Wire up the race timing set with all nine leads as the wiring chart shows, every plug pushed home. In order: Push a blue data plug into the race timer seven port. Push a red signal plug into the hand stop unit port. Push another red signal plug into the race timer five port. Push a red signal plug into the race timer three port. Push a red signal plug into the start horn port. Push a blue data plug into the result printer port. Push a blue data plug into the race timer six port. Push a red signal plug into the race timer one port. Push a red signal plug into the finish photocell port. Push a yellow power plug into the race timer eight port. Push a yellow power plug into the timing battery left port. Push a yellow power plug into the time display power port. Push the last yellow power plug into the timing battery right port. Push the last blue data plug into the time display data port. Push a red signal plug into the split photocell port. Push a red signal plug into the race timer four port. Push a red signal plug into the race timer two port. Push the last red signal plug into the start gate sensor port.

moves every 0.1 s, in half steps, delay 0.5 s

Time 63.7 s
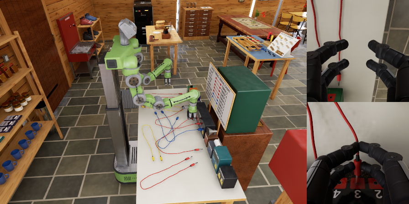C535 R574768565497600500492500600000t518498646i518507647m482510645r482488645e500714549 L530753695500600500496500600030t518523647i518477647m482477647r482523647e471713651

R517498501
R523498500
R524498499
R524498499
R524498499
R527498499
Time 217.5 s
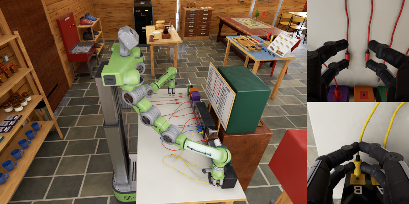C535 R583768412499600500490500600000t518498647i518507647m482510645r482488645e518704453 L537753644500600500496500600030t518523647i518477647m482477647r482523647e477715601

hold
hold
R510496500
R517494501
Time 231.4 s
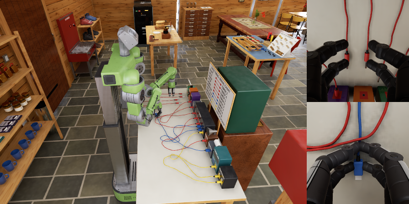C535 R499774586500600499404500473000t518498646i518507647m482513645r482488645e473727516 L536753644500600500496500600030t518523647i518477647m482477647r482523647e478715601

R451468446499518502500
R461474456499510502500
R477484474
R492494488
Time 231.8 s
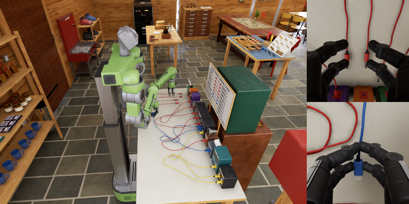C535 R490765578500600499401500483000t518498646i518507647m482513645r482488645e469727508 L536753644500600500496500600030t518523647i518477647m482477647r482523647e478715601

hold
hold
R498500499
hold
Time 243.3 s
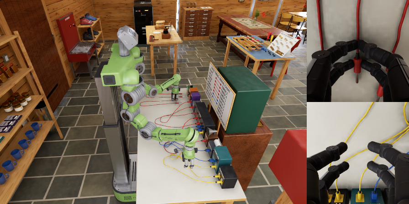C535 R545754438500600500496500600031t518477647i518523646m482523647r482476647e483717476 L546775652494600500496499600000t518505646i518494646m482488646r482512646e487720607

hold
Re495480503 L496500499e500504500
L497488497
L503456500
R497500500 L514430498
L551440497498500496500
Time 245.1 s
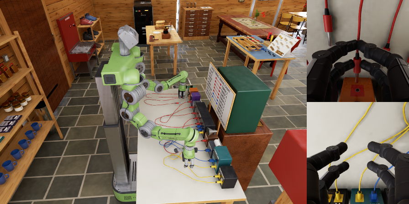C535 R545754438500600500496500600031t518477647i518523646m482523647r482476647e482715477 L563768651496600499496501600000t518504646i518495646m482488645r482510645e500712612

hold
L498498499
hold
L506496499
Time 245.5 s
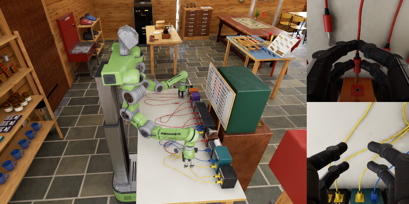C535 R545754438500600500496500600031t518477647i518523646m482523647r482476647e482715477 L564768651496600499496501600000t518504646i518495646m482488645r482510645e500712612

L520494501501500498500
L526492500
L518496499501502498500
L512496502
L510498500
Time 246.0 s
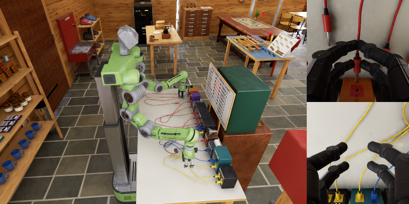C535 R545754438500600500496500600031t518477647i518523646m482523647r482476647e482715477 L563768651496600499496501600000t518504646i518495646m482488645r482510645e500712612

L508496499
hold
hold
L498498499
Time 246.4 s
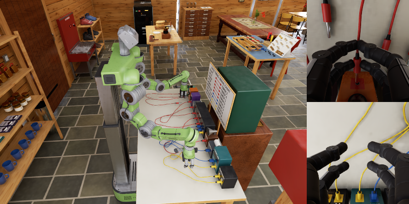C535 R545754438500600500496500600031t518477647i518523646m482523647r482476647e482715477 L568767651497600500496500600000t518504645i518495646m482488645r482510645e503711613

hold
hold
hold
L497496497
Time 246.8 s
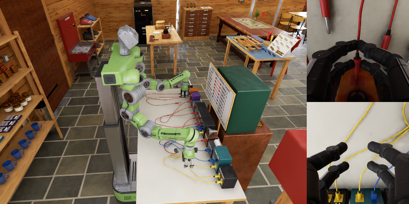C535 R545754438500600500496500600031t518477647i518523646m482523647r482476647e482715477 L570767651497600500497500600000t518504645i518495646m482489645r482511646e505710613

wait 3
L507498501
L516498500
L521496499
L524496499
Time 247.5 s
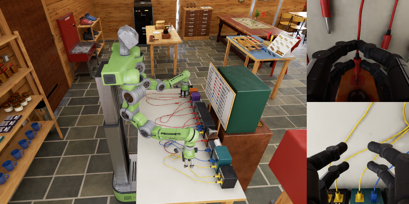C535 R545754438500600500496500600031t518477647i518523646m482523647r482476647e482715477 L570767651497600500496500600000t518504645i518495646m482489645r482511646e504710613

L523494500
L521494499
L524494499
L527492499
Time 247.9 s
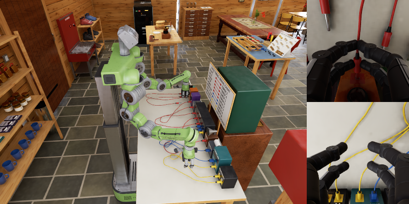C535 R545754438500600500496500600031t518477647i518523646m482523647r482476647e482715477 L571767651496600500497500600000t518504645i518495646m482489645r482511646e506709614

L524494499
L521494499
hold
hold
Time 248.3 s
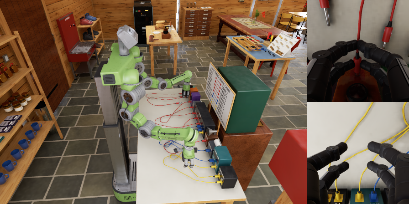C535 R544754438501600500496500600031t518477647i518523646m482523647r482476647e482715477 L574767652496600500497500600000t519504645i518495646m482489645r482511646e509707615

hold
hold
L504494498
L493494497
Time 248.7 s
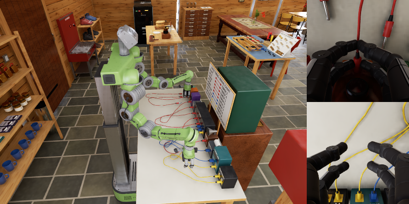C535 R544754438501600500496500600031t518477647i518523646m482523647r482476647e482715476 L576767652495600500497500600000t519504645i518495646m482489645r482511646e512705615

L493494497
Lr500453464
hold
hold
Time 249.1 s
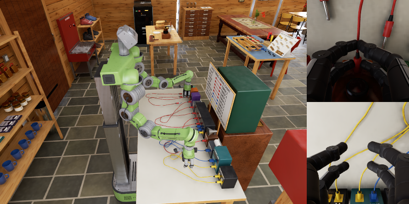C535 R544754438501600500496500600031t518477647i518523646m482523647r482476647e482715476 L576767652496600500497500600000t519504645i518495646m482489645r482511646e511705615

L497496497t500472480i500540468m500542470r500457469
Lt500489492i500520486m500523487r500475486
L497496497t500511500i500493499m500498499r500501498
Lt500519501i500482501m500488501r500511500
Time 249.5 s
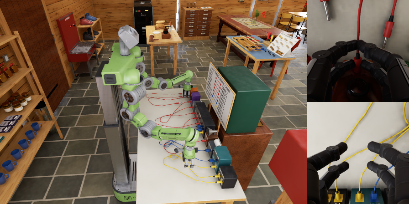C535 R545754438500600500496501600031t518477647i518523646m482523647r482476647e482715476 L576767652497600500497500600000t519504645i518495646m482489645r482511646e510706614

L497494497m500486501r500512500
L497492500r500512501
L497492500m500495501r500505501
L496488499m500499500r500501500
L484470495m500501500r500498500
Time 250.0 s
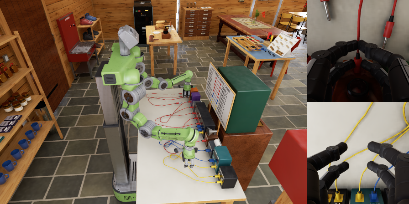C535 R545754438500600500496500600031t518477647i518523646m482523647r482476647e482715477 L576767651497600500497500600000t519509645i518494644m482488645r482514646e509706615

L464454487
L428462465499500502500
L396480444499502504500
L385504438
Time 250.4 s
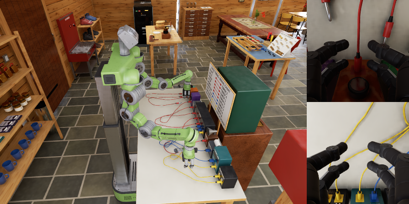C535 R545754438500600500496500600031t518477647i518523646m482523647r482476647e482715477 L575766651497600500497500600029t519523646i518478646m482476647r482525646e509706615

L399520444498504506500
L429538461
L461544479499502504500
L485532493
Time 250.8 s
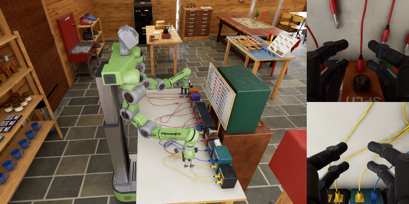C535 R545754438500600500496500600031t518477647i518523646m482523647r482476647e482715477 L568759648497600500497500600030t519523646i518477646m482477647r482523646e503708611

hold
L497502500
hold
L497500497500498500500
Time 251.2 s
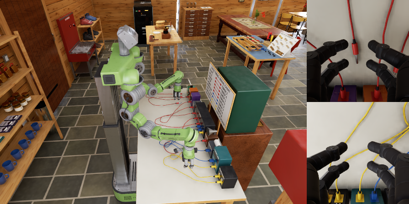C535 R544754437500600500496500600031t518477647i518523646m482523647r482476647e482715476 L548762637495600500499500600030t519523646i518477646m482477647r482523646e485716601

L501510496500490500500
L502524494499484502500
L501528496499482502500
L501524498500484500500
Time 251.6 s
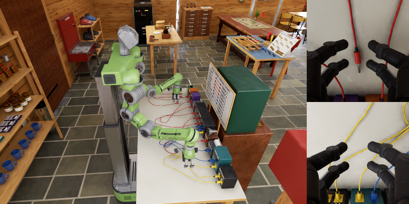C535 R545754438500600500496500600031t518477647i518523646m482523647r482476647e482715476 L547766637494600500499500600030t519523646i518477646m482477647r482523646e484718600

L498516499500490500500
hold
hold
hold
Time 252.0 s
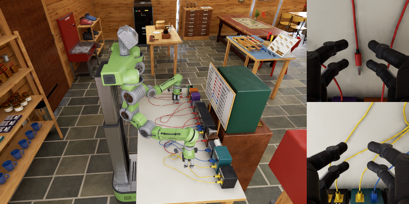C535 R545754438500600500496500600031t518477647i518523646m482523647r482476647e482715476 L547769636493600499493500600030t519523646i518477646m482477647r482523646e484718600

L502510501501500498500t500498500i500502500m500503500r500498500
L503520503t500496500i500504500m500505500r500495500
L502520501t500496500i500504500m500505500
L500512500t500496500i500504500m500505500r500495500
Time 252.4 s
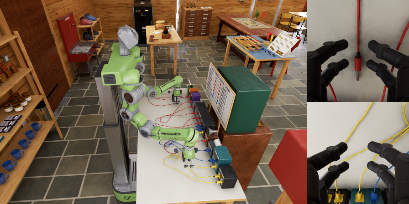C535 R545754438500600500496500600031t518477647i518523646m482523647r482476647e482715477 L547772635493600499485500599030t519523646i518477646m482477647r482523646e484719600

L496510499t500496500i500504500m500505500r500496500
Lt500496500i500504500r500496500
Lt500496500i500504500m500505500r500496500
Lt500496500i500504500r500496500
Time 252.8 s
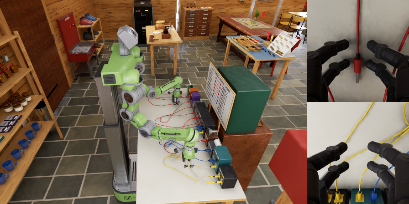C535 R545754438500600500496500600031t518477647i518523646m482523647r482476647e482715476 L548775636493600499485500599024t519520646i518480646m482480646r482519646e484720600

Lt500496500i500504500m500504500r500496500
Lt500496500i500505500m500504500r500496500
Lt500496500i500505500r500496500
Lt500496500i500505500m500504500
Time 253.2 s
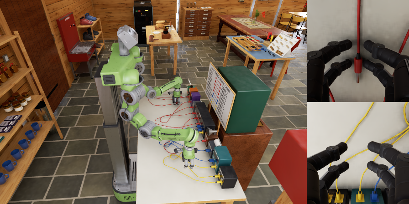C535 R545754437500600500496500600031t518477647i518523646m482523647r482476647e482715476 L548775635494600499486500599016t519515646i518484646m482482646r482517646e484720600

Lt500496500i500505500r500496500
Lt500496500i500505500m500499500r500501500
Lt500498499i500505498m500505499r500495499
Lt500487493i500520489m500521491r500479491
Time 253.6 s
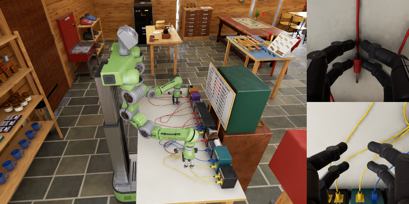C535 R545754438500600500496500600031t518477647i518523646m482523647r482476647e482715476 L548775636494600499485500599006t519511646i518488646m482485646r482514646e484720600

Lt500475484i500535475m500537478r500463478
Lt500468477i500543463m500546466r500454465
Li500542464
Lm500544467r500455466
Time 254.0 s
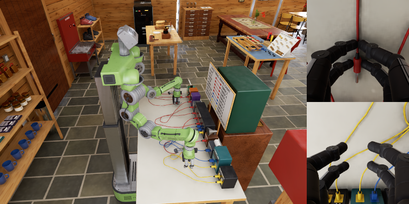C535 R545754438500600500496500600031t518477647i518523646m482523647r482476647e482715476 L548775636494600499485500599000t519506646i518493647m482486646r482513646e484720600

hold
hold
L497500497t500470478
L497486497
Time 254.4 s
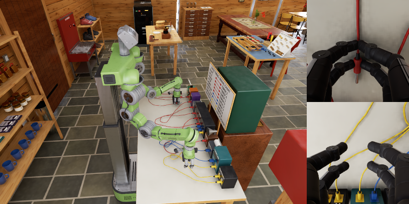C535 R545754438500600500496500600031t518477647i518523646m482523647r482476647e482715476 L548775636494600500485500599000t519504645i518495645m482489645r482511645e484720600

L501456498
L505424497
L510398478500502500500
L518386453
L526398420500504500500
L528422395500504500500
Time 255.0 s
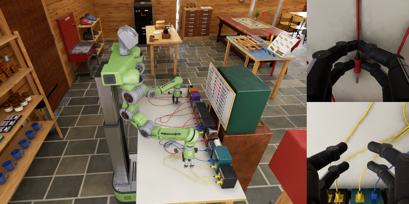C535 R545754438500600500496500600031t518477647i518523646m482523647r482476647e482715476 L548773636493600499485500599000t519504645i518495645m482489645r482511645e484720600

L528456373498504499500
L525484364497506500500
L509500387
L498502439
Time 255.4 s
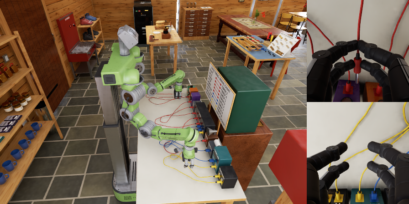C535 R545754438500600500496500600031t518477647i518523646m482523647r482476647e482715477 L551753629494600500486499599000t519504645i518495645m482489645r482511645e486711600

L495502483498500499500
hold
hold
hold
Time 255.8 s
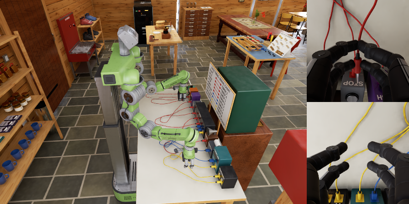C535 R545754438500600500496500600031t518477647i518523646m482523647r482476647e482715476 L556745603494600500490499600000t519504645i518495645m482489645r482511645e486703592

hold
L490504461500502497500e486498489
L484510418e472502477
L482520385500504497500e474508472
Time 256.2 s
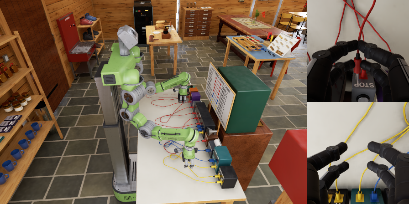C535 R545754438500600500496500600031t518477647i518523646m482523647r482476647e482715477 L556746599494600500491499600000t519504645i518495645m482489645r482511645e485703590

L490528372500504497500
L513538372498504499500
L540544380498504499500
L557554407
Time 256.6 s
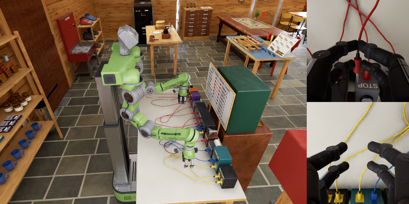C535 R545754438500600500496500600031t518477647i518523646m482523647r482476647e482715477 L555746594495600500491500600000t519504645i518495645m482489645r482511645e484703589

L560560435498502499500
L549556468
L536544490
L519526502
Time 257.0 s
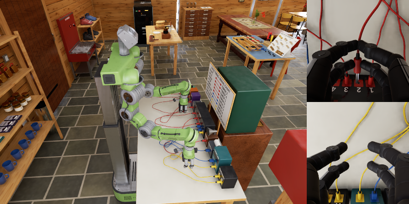C535 R545754438500600500496500600031t518477647i518523646m482523647r482476647e482714477 L557754565496600501495499600000t519504645i518495645m482489645r482511645e485705581

hold
hold
hold
hold
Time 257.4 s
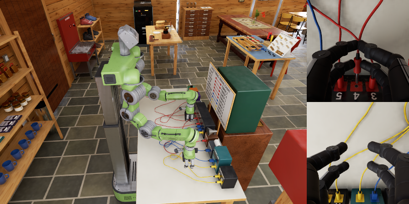C535 R545755437500600500496500600031t518477647i518523646m482523647r482476647e482714477 L567765556496600501496499600000t519504645i518495645m482489645r482511645e494707577

hold
hold
L497500503
hold
